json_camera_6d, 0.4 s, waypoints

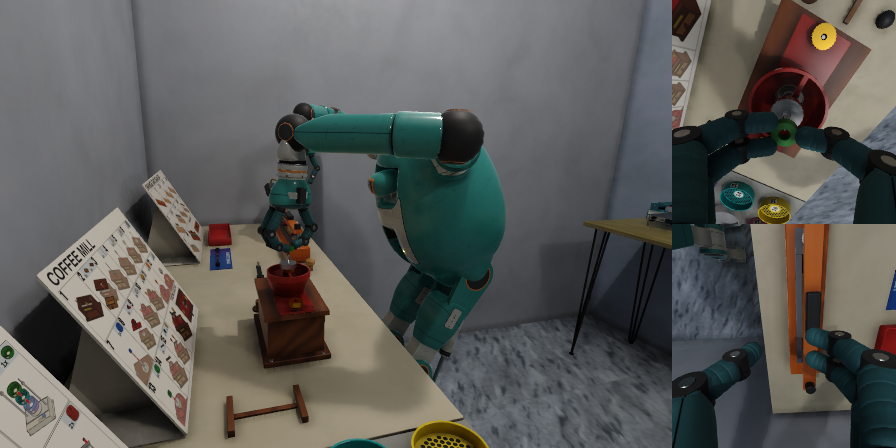R -121 -161 1436, -3 97 24, -96 4 -29, 38, tips 0 -28 145, 12 27 146, -12 27 146. L -98 54 803, -7 98 19, 75 -7 65, 13, tips 0 18 129, 12 -13 131, -12 -13 131. Base. Camera 442, 2 -97 -24
{"right": {"position": [-0.121, -0.161, 1.436], "rotation": [0.287, 0.236, -0.928, -0.957, 0.039, -0.286], "gripper": 0.038, "thumb": [0.000, -0.028, 0.145], "index": [0.012, 0.027, 0.146], "middle": [-0.012, 0.027, 0.146]}, "left": {"position": [-0.098, 0.054, 0.803], "rotation": [-0.653, -0.190, 0.733, 0.754, -0.071, 0.654], "gripper": 0.013, "thumb": [0.000, 0.018, 0.129], "index": [0.012, -0.013, 0.131], "middle": [-0.012, -0.013, 0.131]}, "base": [0.000, 0.000, 0.000]}

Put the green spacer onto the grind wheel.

{"right": {"position": [-0.121, -0.162, 1.436], "rotation": [0.287, 0.236, -0.928, -0.957, 0.039, -0.287], "gripper": 0.038, "thumb": [0.000, -0.028, 0.145], "index": [0.012, 0.026, 0.146], "middle": [-0.012, 0.027, 0.146]}, "left": {"position": [-0.099, 0.073, 0.809], "rotation": [-0.654, -0.195, 0.731, 0.753, -0.067, 0.655], "gripper": 0.000, "thumb": [0.000, 0.013, 0.127], "index": [0.012, -0.008, 0.129], "middle": [-0.012, -0.008, 0.129]}, "base": [0.000, 0.000, 0.000]}
